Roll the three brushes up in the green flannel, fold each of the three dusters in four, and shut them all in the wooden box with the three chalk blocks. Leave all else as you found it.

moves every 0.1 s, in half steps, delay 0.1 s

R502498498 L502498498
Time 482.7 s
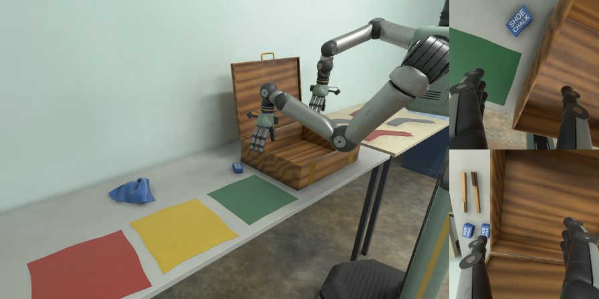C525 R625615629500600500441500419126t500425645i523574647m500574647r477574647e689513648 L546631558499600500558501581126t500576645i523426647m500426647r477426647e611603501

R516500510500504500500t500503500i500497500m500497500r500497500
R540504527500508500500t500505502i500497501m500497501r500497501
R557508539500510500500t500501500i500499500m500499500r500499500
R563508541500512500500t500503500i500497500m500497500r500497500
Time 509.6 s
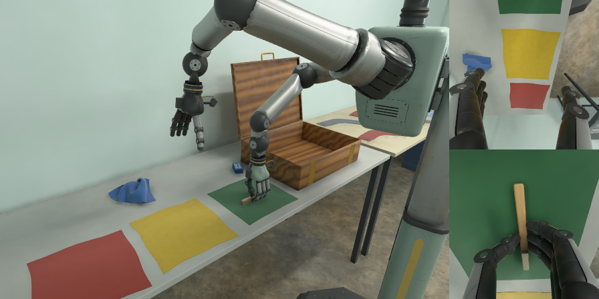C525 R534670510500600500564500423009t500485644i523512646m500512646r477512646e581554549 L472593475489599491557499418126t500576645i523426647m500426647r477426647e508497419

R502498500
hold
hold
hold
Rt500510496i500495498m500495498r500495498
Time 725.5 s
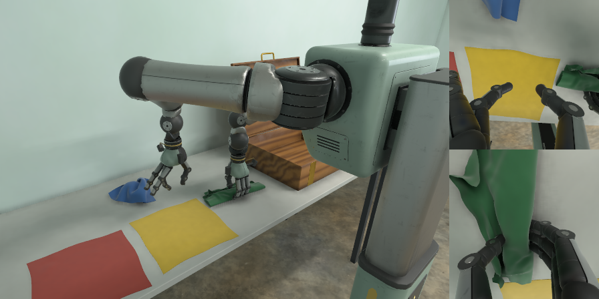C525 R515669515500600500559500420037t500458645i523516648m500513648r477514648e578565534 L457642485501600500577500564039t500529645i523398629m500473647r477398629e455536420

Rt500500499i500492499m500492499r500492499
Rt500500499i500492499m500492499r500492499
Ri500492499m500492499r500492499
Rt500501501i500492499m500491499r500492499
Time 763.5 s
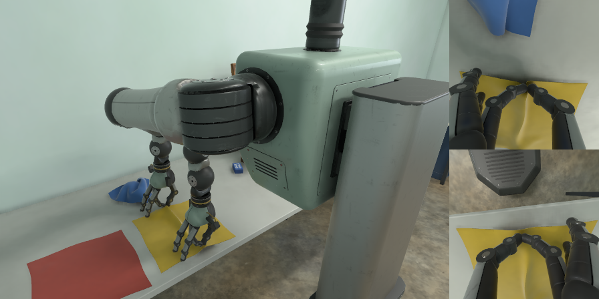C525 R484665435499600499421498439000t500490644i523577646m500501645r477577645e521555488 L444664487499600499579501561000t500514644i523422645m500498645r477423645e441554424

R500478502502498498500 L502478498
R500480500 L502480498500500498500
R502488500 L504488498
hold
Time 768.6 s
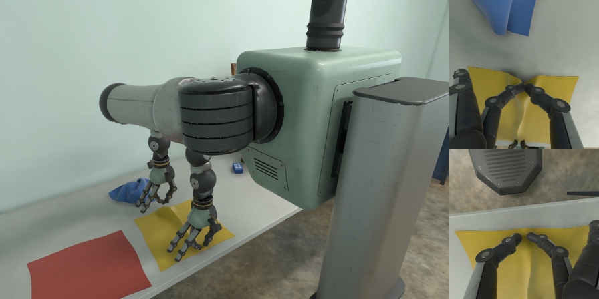C525 R485669438498600499421498439006t500488645i523602629m500512647r477603629e523558489 L444661487500600499579500561000t500510645i523406636m500496646r477408638e440552423

Rt500505500m500496499 Lt500498498
Rt500505500m500498499
Rt500505500 Lm500504498
Rt500503498m500493497 Lt500498499
Rt500512494i500497503m500478490r500497503
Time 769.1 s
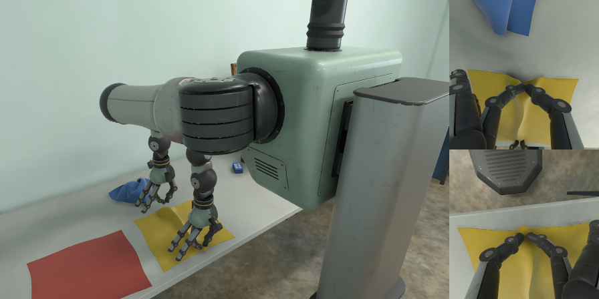C525 R486669438498600499421498439002t500492645i523602629m500512647r477603629e523558489 L444661487500600499579500561000t500510644i523404635m500496646r477409639e440552423

Rt500519488i500495504m500466480r500494505 Lm500503499
Rt500521487i500494505m500467478r500494505
Ri500494505r500494505
Ri500494505r500494505
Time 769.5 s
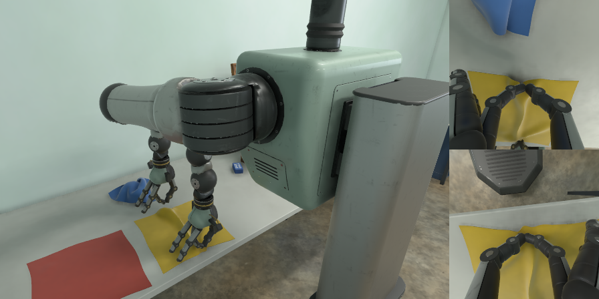C525 R486670438499600499421498439000t500495643i523598633m500506645r477598633e523559489 L444661487500600499579500561000t500511644i523404635m500496646r477409639e440552423

Rt500520488i500494504r500494504 Lr500496497
R502494498t500516491i500498501m500473483r500497502 Lt500499499i500499499m500501499r500492494
R500488496t500505497i500505496m500487494r500505496 L502496498t500501500i500496496m500497500r500494496
R500484496t500493501i500510492m500503500r500510492 Lt500505501i500493494m500491501r500489491
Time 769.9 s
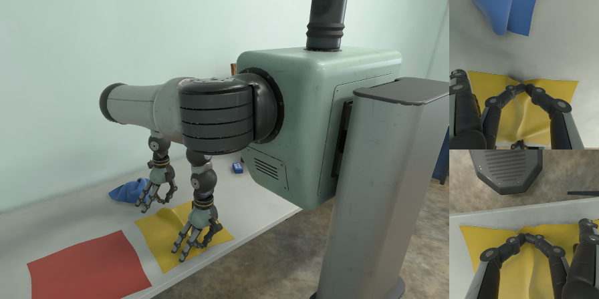C525 R486669438499600499421498439000t500495643i523591638m500506645r477591638e523559489 L444661487500600499579500561000t500511644i523404635m500496646r477408638e440552423

R500484496500500502500t500495501i500509493m500503501r500510492 L502494498500500502500t500502501i500492493m500494501r500493494
R500486498t500493501i500506495m500506501 Lt500504501m500493501
R500486498t500496501m500503501 L504496498t500501500m500497500r500498498
R500486498t500494501m500505501 L504496498t500504500m500495500
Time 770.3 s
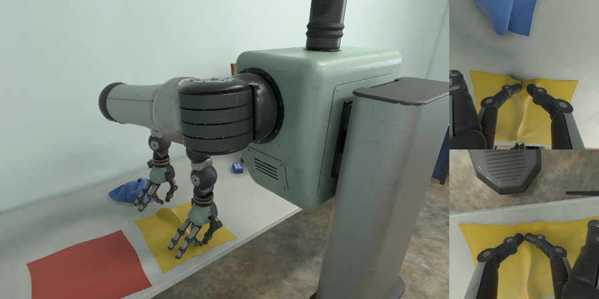C525 R485667437498600499421497439001t500490644i523601630m500509646r477602630e523557490 L444660487500600499579501561007t500513645i523399631m500489647r477398630e439551423

R500486498t500498500m500502500 L502494500t500501500m500499500
R500488498t500495500m500505500 Lt500504500m500496500
R500488498t500499500m500501500 L502496498500500502500t500501500m500499500
R500488498t500496500m500504500 L502494498t500504500m500496500
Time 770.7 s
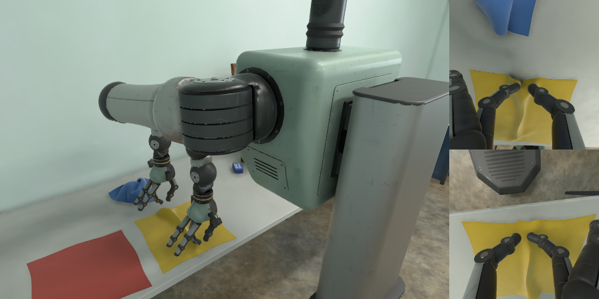C525 R485664437498600499421497439011t500485645i523602629m500514646r477602629e523555490 L445659487499600499579501561014t500516645i523399631m500485647r477398629e439551423

R500488498t500498500m500501500 L502494498t500501500m500500499
R500488496t500495500m500505500 Lt500504500m500497500
R500488496t500499500m500501500 L502496498498500500500t500501500m500499500
R500488498t500496500m500504500 L502494498t500504500m500496500
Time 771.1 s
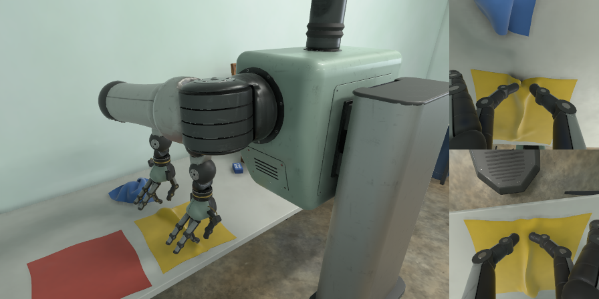C525 R484662437498600499421497439016t500482645i523602629m500516647r477602629e523554490 L445659487499600499579501561017t500518645i523399631m500483646r477398629e439550423

R500486498t500499500m500501500 L504494498500500502500t500501500m500499500
R500486498t500495500m500505500 L504496498t500504500m500496500
R500488498t500493500m500507500 L502496498t500506500m500494500
Rt500490500m500510500 Lt500510500m500490500
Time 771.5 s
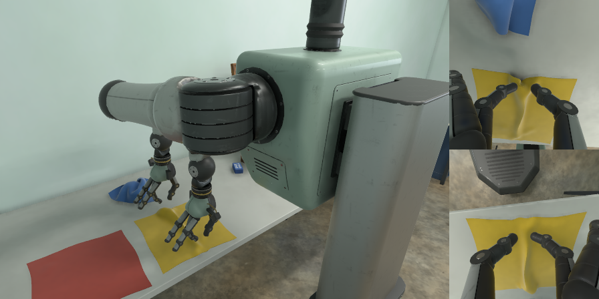C525 R484659436498600499421497439022t500480645i523602629m500519647r477602629e522553490 L445658487498600499579502561023t500521645i523399631m500481647r477398629e439550424

Rt500488500m500511500 Lt500512500m500489500
Rt500487500m500512500 Lt500512500m500488500
Rt500489500m500510500 Lt500511500m500490500
hold
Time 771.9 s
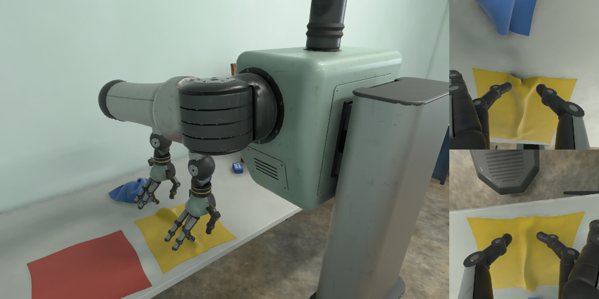C525 R484658436498600499421497439045t500468645i523602629m500531647r477602629e522552490 L445658487498600499579502561045t500532645i523399631m500469647r477398629e439550424

hold
hold
hold
hold
R502508498 L504508496
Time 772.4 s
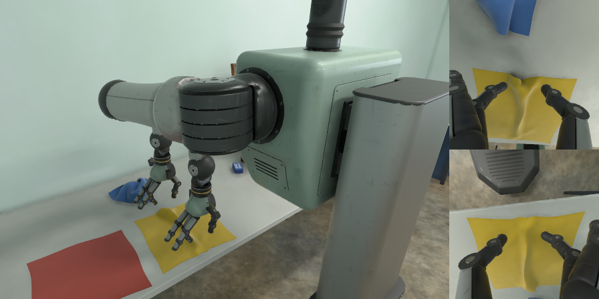C525 R484658436498600499421497439058t500461645i523602629m500537647r477602629e522552490 L445658487498600499579502561058t500539645i523399631m500463647r477398629e439550424

R502518496 L506518494
R500522494 L508522492500502500500
R500522494500502500500 L508520494
R500524494 L508520494
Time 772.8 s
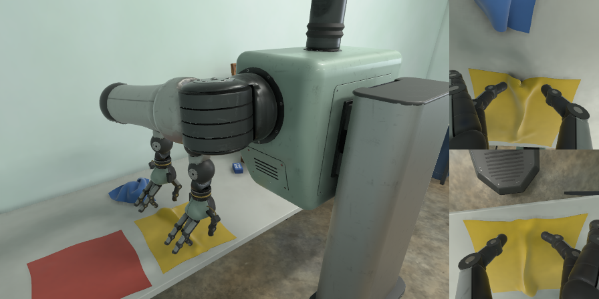C525 R483662436498600499421497439058t500461645i523602629m500537647r477602629e522555489 L445661486498600499579502561059t500539645i523399630m500463647r477398629e440552423

R502522494e496508492 L508522494t500499500
R500522496e496508492 L508520494500502500500
R500520496 L506518492
R502512496 L504512494
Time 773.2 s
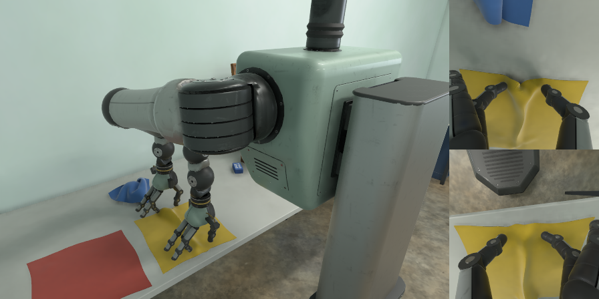C525 R483668435498600499420498440059t500461645i523602629m500537647r477602629e521558487 L447667485498600499580502560058t500539645i523399630m500463647r477398629e441555424

hold
hold
hold
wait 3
R502502500 L502500500
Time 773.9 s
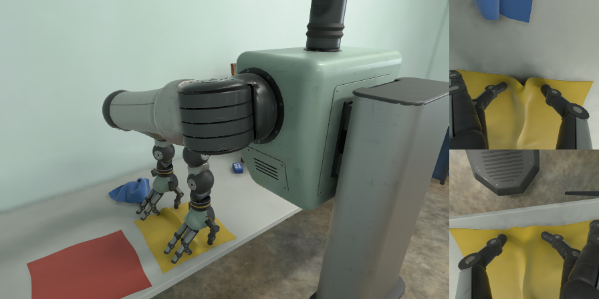C525 R483669434498600499420497440059t500461645i523602629m500537647r477602629e521559487 L447668484498600499580502560058t500538645i523399630m500463647r477398629e441556423

R502504500 L502504500
R502506500 L502506498
R502506500 L502508498t500501500
R502506500
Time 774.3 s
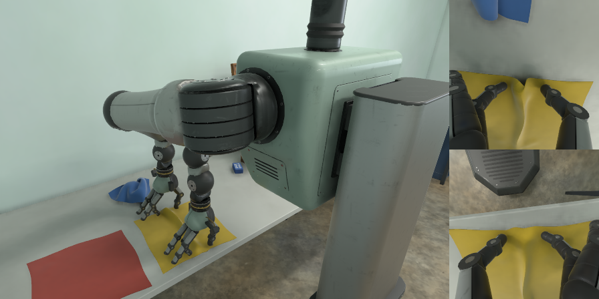C525 R483669435498600499420498440059t500461645i523602629m500537647r477602629e521559487 L447669484499600499580502560057t500538645i523399630m500463647r477398629e441556424

Rt500501500 L502506496498500502500t500502500
R502506500498502500500 Lm500501500
hold
R502504498t500500501 Lt500502501
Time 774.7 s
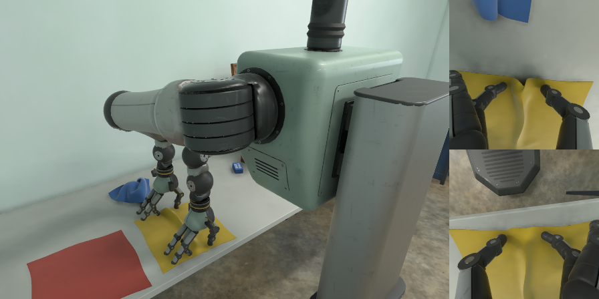C525 R483670435499600499420498440059t500461645i523602629m500537647r477602629e521559486 L447669484498600499580502560057t500538644i523399630m500463647r477398629e441556424

hold
Lt500503501
hold
Rt500501501 L502506498
hold
Lt500503501
hold
Rt500502500m500498500 Lt500499500i500499499m500502500
R504506500t500505500m500495500 L504506500t500496500m500505500
R506506502 L506506500t500495500
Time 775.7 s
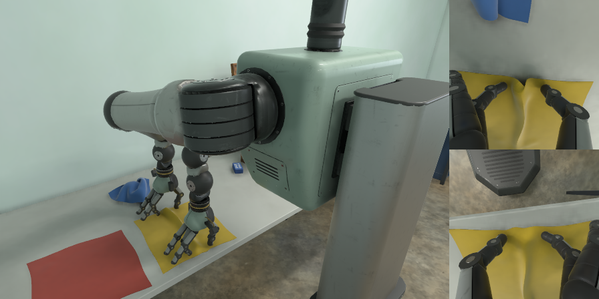C525 R483669435499600499420499440058t500461645i523602629m500537647r477602629e521559486 L447669484499600499580502559057t500537645i523399631m500463647r477398629e441556424

R508504504t500505500m500495500 L508506500m500505500
R508504504t500505500m500495500 L508506502498500504500t500496500m500505500
R508506504498500504500t500505500m500495500 L506506502t500496500m500505500
R508506504t500505500m500495500 L506506500t500496501m500505500
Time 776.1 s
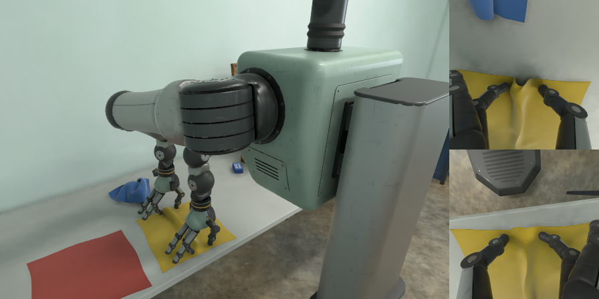C525 R484669435499600499420498440048t500466645i523602629m500532647r477602629e522559487 L448669485498600499580502559047t500533644i523399631m500468647r477398629e442557425

R508506504496500502500t500504500m500495500 L506506500t500497501m500505500
R506504502496500502500t500504501m500495500 L506506502496500502500t500497501m500505500
R506506502t500504501m500495500 L506508502t500496501m500505500
R508506504t500504501m500495500 L506508500498500504500t500497501m500505500
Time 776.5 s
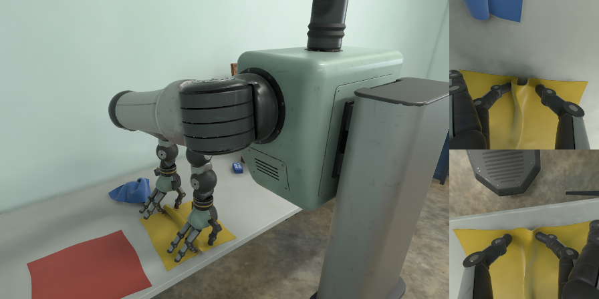C525 R485669436498600498420497440037t500471645i523602629m500526647r477602629e523559489 L449668486498600498581503559035t500527644i523399631m500474647r477398629e444557426

R508506504498500502500t500504500m500495500 L506506500t500497501m500505500
R508506502t500504500m500495500 L506508500t500497501m500505500
R508506502498500504500t500504501m500495500 L506508500t500497501m500505500
R508504504t500503501m500495500 L506506500496498504500t500497501m500505500
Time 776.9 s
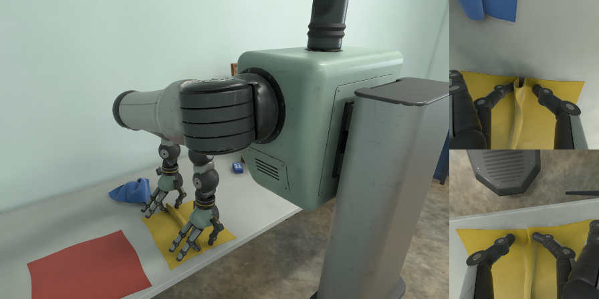C525 R487669437497600498420496440027t500476644i523602629m500521647r477602629e524559490 L451669487497600498581504559026t500522644i523399631m500478647r477398629e445557427

R508506504t500503501m500495500 L506506500t500497501m500505500
R506506504498500502500t500503501m500495500 L506508500t500498501m500505500
R506506502t500503501m500494500 L504508500t500498501m500505500
R506506502t500503501m500494500 L504506498t500498501m500505500
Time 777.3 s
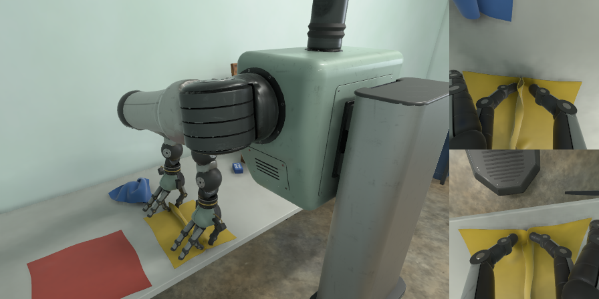C525 R488669438496600497420495440017t500481644i523602629m500516647r477602629e526559492 L452669488496600497580506560015t500516644i523399631m500484647r477398629e447557429

R508506504498500502500t500503501m500494500 L506508500498500502500t500498501m500505500
R508506504t500504501m500494500 L506508500t500498501m500505500
Rt500504501m500494500 Lt500498502m500505500
Rt500503501m500494500 Lm500501499
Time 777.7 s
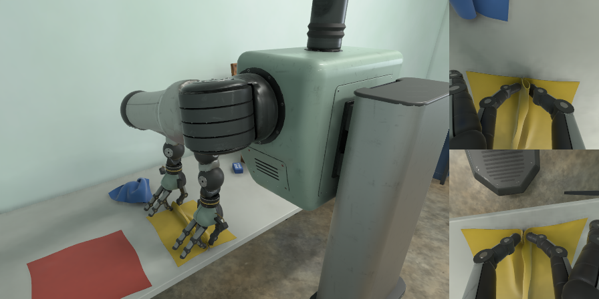C525 R489669439495600496420494440007t500486644i523602629m500510647r477602629e527559494 L453669489495600496580506560007t500512644i523399631m500488647r477398629e449558430

Rt500504500m500493499 L502506496t500497501m500501499
Rt500506498i500499501m500488495r500499501 Lt500496500
R502506498t500515493i500496504m500474486r500494505 Lt500496501
Rt500524487i500494505m500463475 Lt500496498m500509496
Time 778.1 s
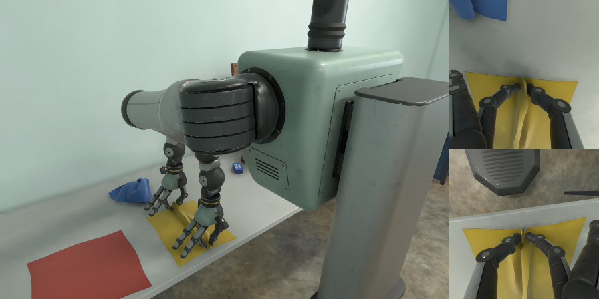C525 R489669439495600496420493440004t500488645i523602629m500509648r477602629e527559494 L453668489495600496580506560005t500510644i523399631m500487647r477398629e449557430

Rt500524487i500494505m500462474r500494505 L498508494t500488494i500501501m500524489r500505504
R502504500i500494505r500494505 Lt500480488i500504503m500536479r500506505
Ri500494505r500494505 Lt500478487i500507505m500537477r500506505
Ri500493505r500493505 Li500507505r500506505
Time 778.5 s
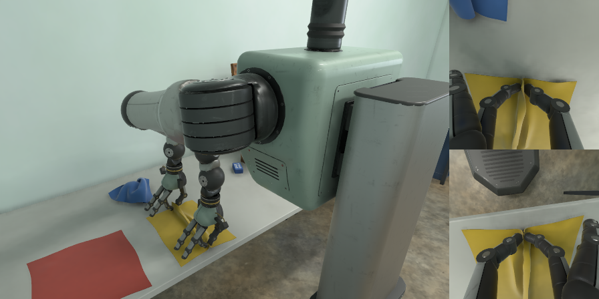C525 R489669439494600496420493440000t500489644i523596635m500507647r477596635e528559494 L453669489495600496580506560000t500507643i523401632m500489646r477401632e449558430

Rr500494504 Li500507505m500535478r500506505
Li500507504r500507505
R504502500i500496502r500496502 L502502496i500507504r500507504
R502494500502500496500i500495503r500496502 L502494496500500500500i500507504r500505503
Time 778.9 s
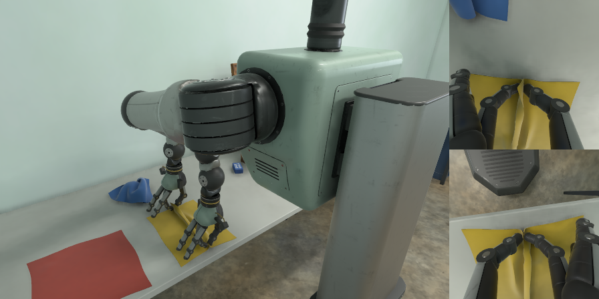C525 R489669439494600496420493440000t500489644i523589640m500507647r477589640e528559494 L453669489495600496580507560000t500507643i523410639m500489646r477407637e449558430

R502484500i500495503r500496502 L502482496502500498500i500507504r500506503
R502476498504500496500i500495503r500495502 L500474496504500496500i500507504r500507504
R502472498504500494500r500495502 L500470496504500496500i500506503
R500470496504500494500i500498501r500495502 L502470496504500496500r500506503
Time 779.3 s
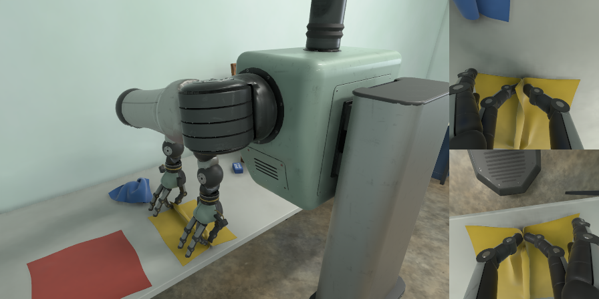C525 R489666439497600498420497440000t500489644i523583643m500507647r477582643e526556493 L453665488497600498580504560000t500507643i523419644m500490646r477416643e445554427

R500470500r500496502 L500468498502500496500i500503501
R502468500502500498500 L500466500502500496500
R500462502502500498500 L502462500r500502501
R500458502i500499500 L502458498
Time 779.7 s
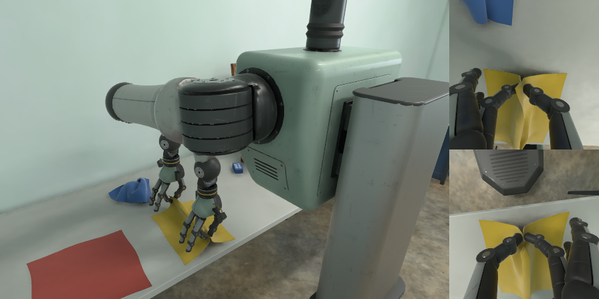C525 R489659439500600500420500440000t500489644i523582644m500507647r477578645e524552493 L453658488500600500580501560000t500507643i523423645m500490646r477421645e441550425

R502456500 L502456500
R502454502e502466508 L502454500
R502454502i500498501e504466510 L502452500
R502454502i500497501e504468508 L500454500
